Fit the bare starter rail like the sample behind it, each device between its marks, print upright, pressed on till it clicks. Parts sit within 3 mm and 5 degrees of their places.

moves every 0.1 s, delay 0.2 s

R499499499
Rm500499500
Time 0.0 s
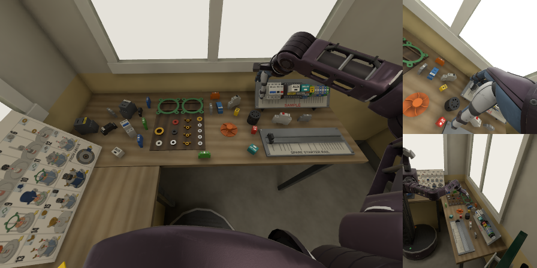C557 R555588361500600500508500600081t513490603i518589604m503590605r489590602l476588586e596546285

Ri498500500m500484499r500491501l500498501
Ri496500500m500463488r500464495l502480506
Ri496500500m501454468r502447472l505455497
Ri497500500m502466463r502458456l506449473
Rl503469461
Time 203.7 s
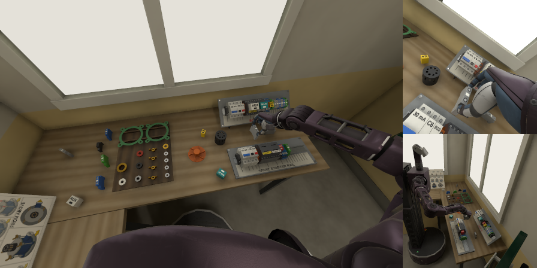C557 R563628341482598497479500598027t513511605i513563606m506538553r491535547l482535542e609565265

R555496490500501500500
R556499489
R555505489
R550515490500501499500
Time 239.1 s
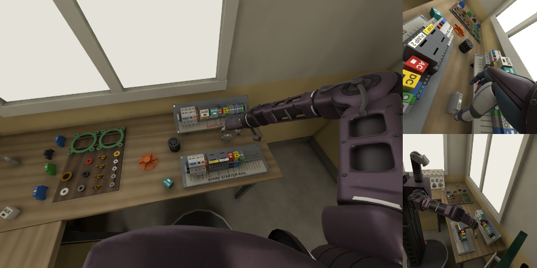C557 R534643346503598518402499518044t512500604i513578606m505537562r492534556l482533550e578550300

R498513507500485500500e493531501
R500515503e496527499
R499515501500497500500e496522499
R499510500e499514498
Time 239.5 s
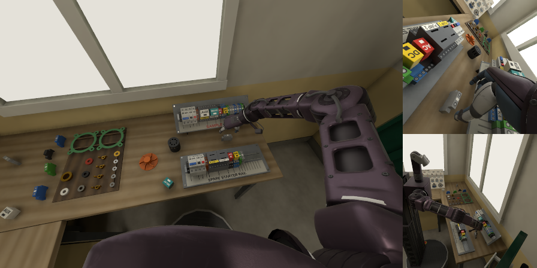C557 R533647351498598517400499492044t512500604i513578606m505537562r492534556l482533550e574560301

R499504500e500508499
hold
hold
R500505499
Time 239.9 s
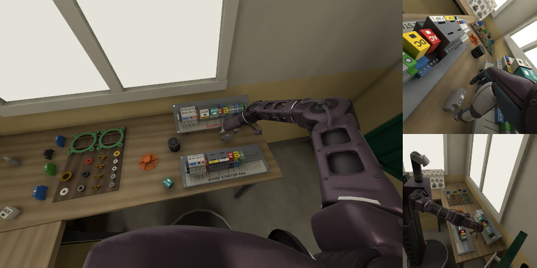C557 R533651351498599517401499489044t512500604i513578606m505537562r492534556l482533550e573565301

R500511499500501499500e500512496
R500513499
R500510499
R500505499
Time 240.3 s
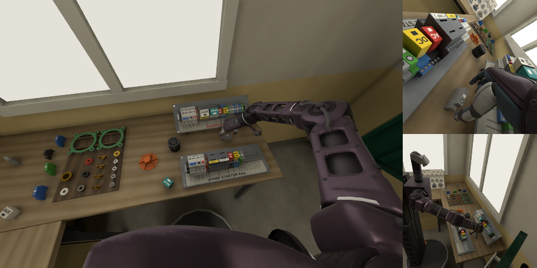C557 R533653351498599517401500490044t512500604i513578606m505537562r492534556l482533550e573568300

R499502499
R499500499
hold
hold
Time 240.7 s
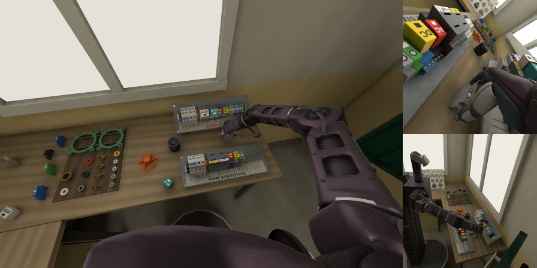C557 R534656351498599517400500490044t512500604i513578606m505537562r492534556l482533550e572571300

Rt500512500i499489500
hold
Rt500511500i500490500
Rt500509500i500489500
Rt500509500i500488500
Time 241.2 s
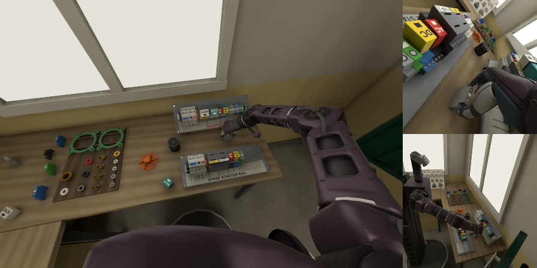C557 R534656351498599517400500490030t512510605i512568606m505537562r492534556l482533550e572571300

Rt500498500i500497499
Rt501503499i502492498m500500499r500500499
Rt501510498i502487497m500500497r500500497l500500498
Rt501515498i502485497l501500498
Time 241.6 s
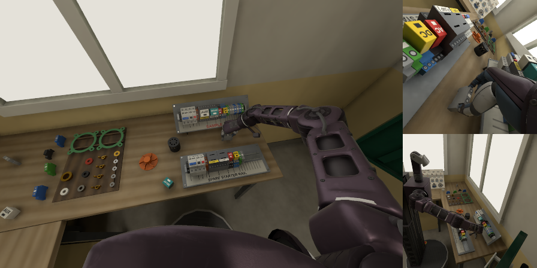C557 R534656351498599517400500490026t512512605i512563606m505537562r492534556l482533550e572571300

Rm500500497
R499494499m500500497r500500498l501500498
R499483499r500500498
R501470498500502500500t501516497i502484496m500500497r500500498l500500498e517477497
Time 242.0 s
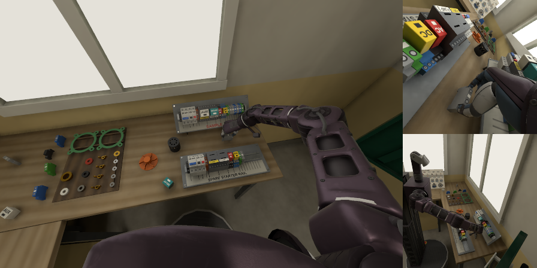C557 R534656351498599517400500490025t512512605i513562605m505537559r492534553l483533548e572571300

R503460494500505500500
R504460491500510500500t501517497m500500498r500500498l500500498
R505469488500515500500t501516497m500500498r500500498
R506479488500518500500e520475489
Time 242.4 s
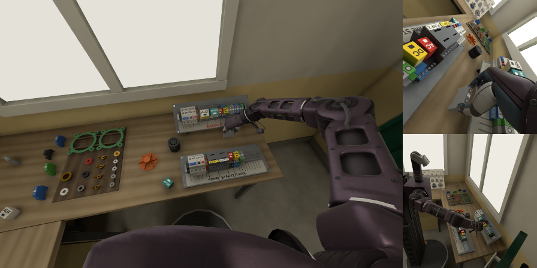C557 R535644350499598517400500495023t512513605i513560605m505537555r492534551l482533546e578562299

R507485488500520500500
R507488488499520502500m500501499r500501499l500501499
R506490489498519505500
R505491491497517508500
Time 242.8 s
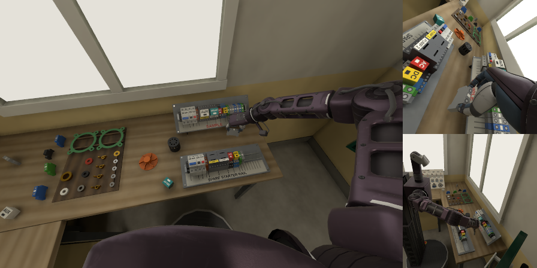C557 R537636345503598517402500520023t512513605i513560605m505537554r492534549l482533544e586550295

R505492493497516511500
R504493494496516512500r499501499l500501499
R504494494495516512500
R504495493495516510500
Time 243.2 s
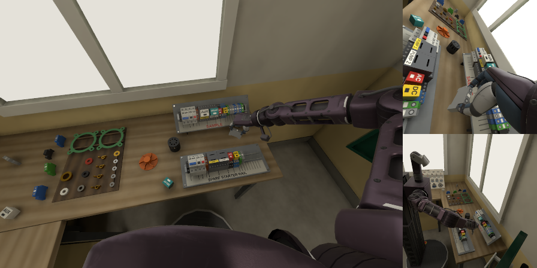C557 R540633342495599513410490543023t512513605i513560605m505538553r492534548l482534543e592547290

R505496491495517507500
R505498489496516503500
R505500490497514498500
R504501491498511495500
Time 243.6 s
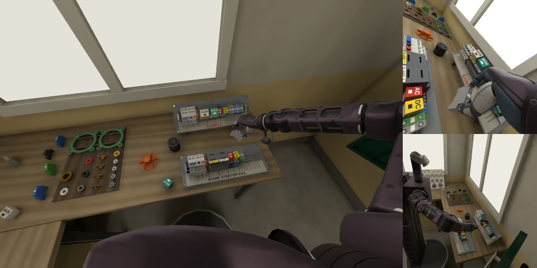C557 R541631339485599509425483564023t512513605i513560605m505538553r491535547l482535543e597548284

R504501491499511493500e499490500
R506503488499512491500e501495498
R508506484499514488500e504500496
R508506484500515487500e503506497
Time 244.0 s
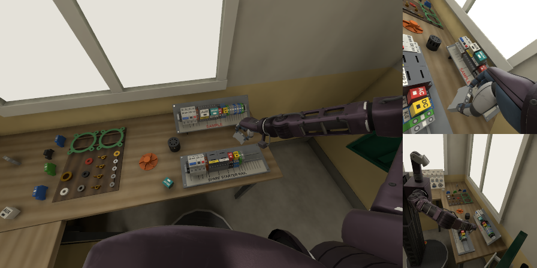C557 R544632336493599509436489576023t512513605i513560605m505538553r491535547l482535543e597543284

R508507483500516487500e506513495
R508508484500517490500e508519493
R508510485500519494500e508524493
R507511488501518497500
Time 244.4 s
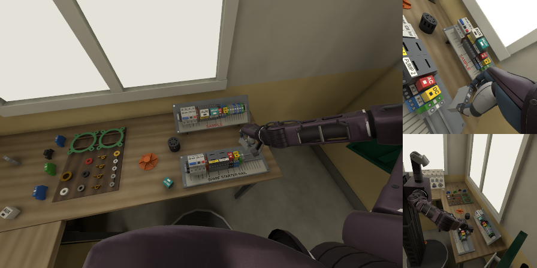C557 R548634329512599508452499588023t512513605i513560605m505538553r491535547l482535543e598545283

R506514490501516499500e505528492
R505520491500514500500e505533490
R504525492500511500500e503533491
R503522495e500527493
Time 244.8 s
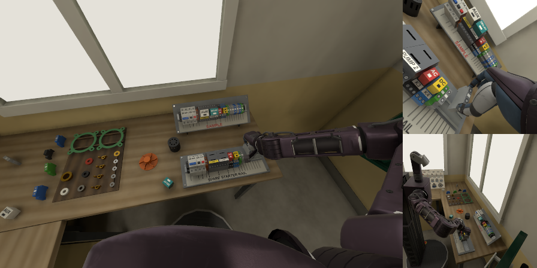C557 R551640325517598504474500597023t512513605i513560605m505538553r491535547l482535543e601554280

R500517498e500519495
R500510499
R499505500500500500500
R499502500
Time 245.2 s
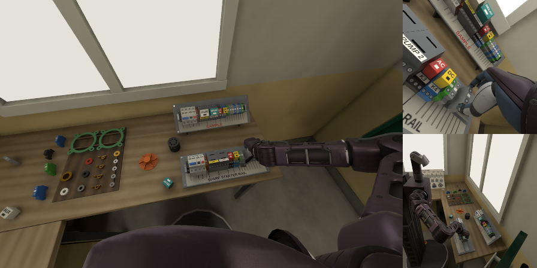C557 R553648323517598503481500598023t512513605i513560605m505538553r491535547l482535543e601565277

hold
hold
R498500499
R496501499501501501500
R493503499
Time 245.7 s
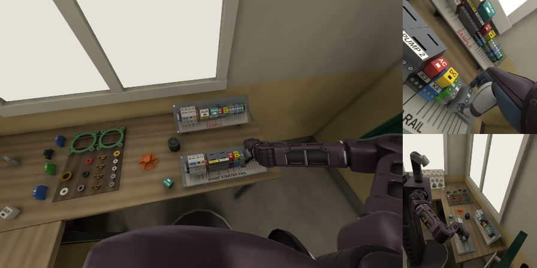C557 R553649323517598503482500598023t512513605i513560605m505538553r491535547l482535543e601566277

R492503500500502501500
R493503500500501501500
R496504499
R498506499
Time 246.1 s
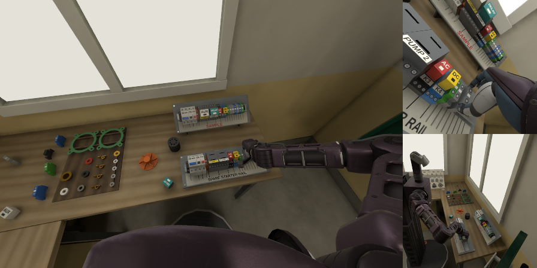C557 R551650323516599503483499599023t512513605i513560605m505538553r491535547l482535543e600568278

R499506499
R499506500
R499504500
hold
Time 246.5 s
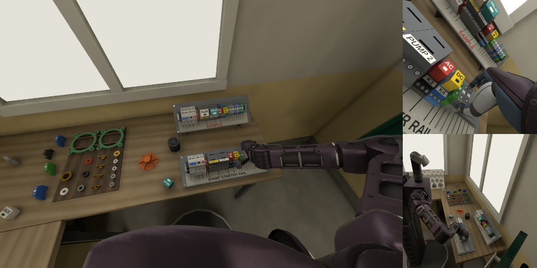C557 R550652323515599503483499599023t512513605i513560605m505538553r491535547l482535543e599570279

Rt503517497r500501499
hold
hold
R499505499
R500508500
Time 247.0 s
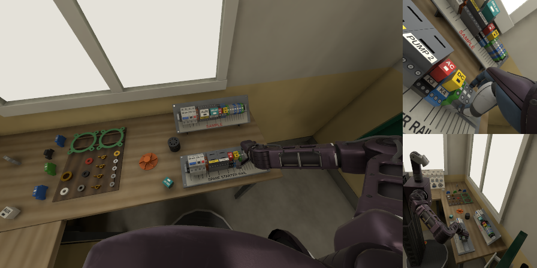C557 R550652323515599504483499599024t512513604i513560605m505538553r491536547l482535543e599570279

R500511500
R501514499t502517497
R501516499
R501517499
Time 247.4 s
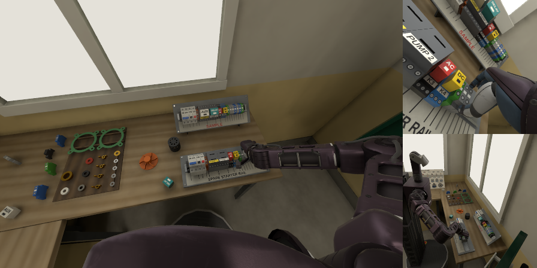C557 R550653324515599504483498599024t511512604i512559605m505538553r491536547l482535543e599571280

hold
R502516499
R501512499
R501507498
R501504498
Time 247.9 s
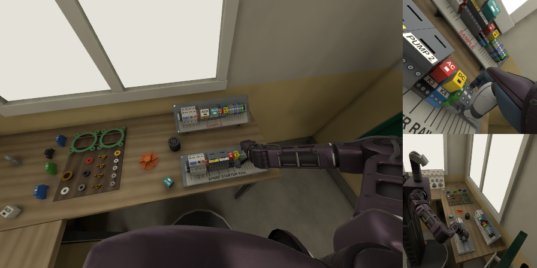C557 R550653325515599504484499599024t511511604i512559605m505538553r491536547l482535543e599571280

R500501498500500500500e500498500
R500500498
R499499499
hold
